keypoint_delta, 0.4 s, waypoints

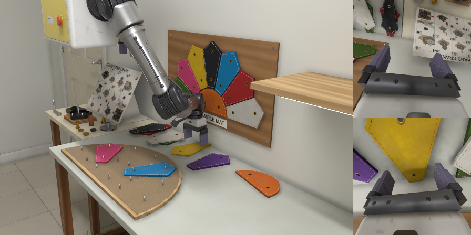R 85 594 1532, 6 100 4, -61 0 79, 94. L -240 262 1855, 0 100 0, -59 0 81, 94. Base. Camera 639, 0 31 95, 100 0 0

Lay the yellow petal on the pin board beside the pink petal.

R502528501499500502499499502 L500500500
